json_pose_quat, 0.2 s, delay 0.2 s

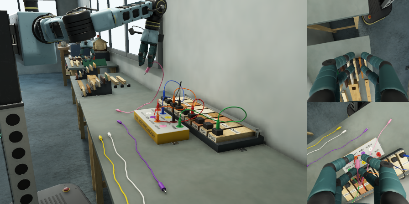R 362 -497 291, -12 14 -98, 71 70 1, 14, tips 19 -15 131, 19 15 131, -19 8 130, -19 -10 130. L 444 364 228, -4 -8 -100, -91 42 0, 14, tips 19 15 131, 19 -15 131, -19 -15 131, -19 15 131. Base. Camera -216 -1377 419, 55 79 -27, 82 -57 -2
{"right": {"position": [0.362, -0.497, 0.291], "rotation": [0.085, -0.385, -0.918, -0.042], "gripper": 0.014, "thumb": [0.019, -0.015, 0.131], "index": [0.019, 0.015, 0.131], "middle": [-0.019, 0.008, 0.130], "ring": [-0.019, -0.010, 0.130]}, "left": {"position": [0.444, 0.364, 0.228], "rotation": [0.037, 0.537, -0.843, 0.023], "gripper": 0.014, "thumb": [0.019, 0.015, 0.131], "index": [0.019, -0.015, 0.131], "middle": [-0.019, -0.015, 0.131], "ring": [-0.019, 0.015, 0.131]}, "base": [0.000, 0.000, 0.000]}

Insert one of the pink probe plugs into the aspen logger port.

{"right": {"position": [0.354, -0.575, 0.204], "rotation": [-0.081, -0.204, -0.975, 0.014], "thumb": [0.019, -0.015, 0.132], "middle": [-0.020, -0.001, 0.126], "ring": [-0.022, 0.000, 0.126]}, "left": {"gripper": 0.013, "thumb": [0.019, 0.015, 0.132]}}
